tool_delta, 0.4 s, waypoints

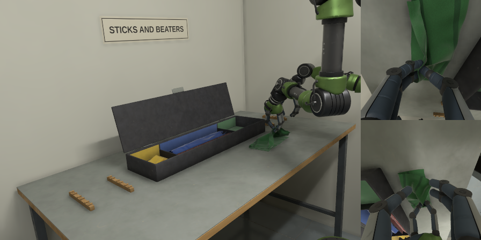R 540 367 1477, -15 98 -14, 66 0 -75, 35, tips 0 -27 145, 12 25 146, -12 25 146. L 447 422 1398, 12 98 12, -74 1 67, 0, tips 0 4 145, 12 -3 147, -12 -2 146. Base. Camera 1295, -2 24 97, 100 8 0

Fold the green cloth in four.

R552498485501510519501t500500500i500500500m500501500 L498505483499510500501t500472482i500525486m500523486 B500500500
